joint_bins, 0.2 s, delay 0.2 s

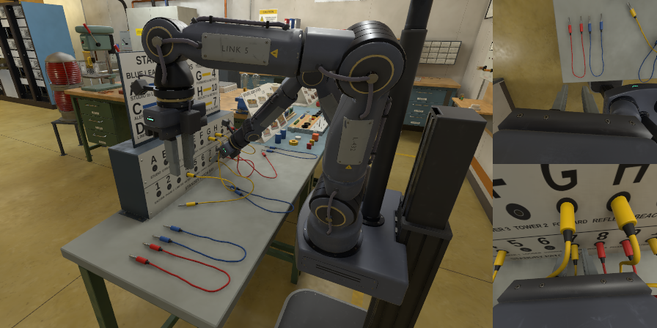R joints -57 54 -52 109 -21 -8 48, 584 -80 79, 74 1 -67, 0 -100 -1, 26. L joints -3 -3 -19 82 -20 94 -27, 341 420 312, 0 1 -100, -15 -99 -1, 26. Torso joints 524. Base. Camera 19 797 544, 39 -81 -43, -90 -44 1

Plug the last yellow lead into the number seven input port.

102 109 114 144 128 140 124 59 128 128 128 128 128 128 128 61 128 128 128 128
